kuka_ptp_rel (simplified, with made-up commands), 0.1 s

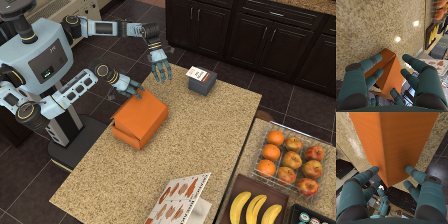R joints 93 18 -77 88 -104 73 70, 556 59 1019, 42 38 -83, -90 6 -42, 54, tips 19 -35 131, 19 35 132, -19 35 131, -19 -35 131. L joints 74 39 -47 82 -105 81 2, 641 181 1041, 48 -40 -78, 68 -38 62, 41, tips 19 29 131, 19 -28 131, -19 -28 131, -19 28 131. Torso joints 624. Base. Camera 1050 -543 1883, -28 53 -80, 89 46 -1

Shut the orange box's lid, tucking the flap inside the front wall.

R: GRIP(52.0)
L: PTP_REL {A1 2.15, A2 -3.97, A3 -1.40, A4 -5.91, A5 0.49, A6 -0.14, A7 -10.21}
L: GRIP(41.1)
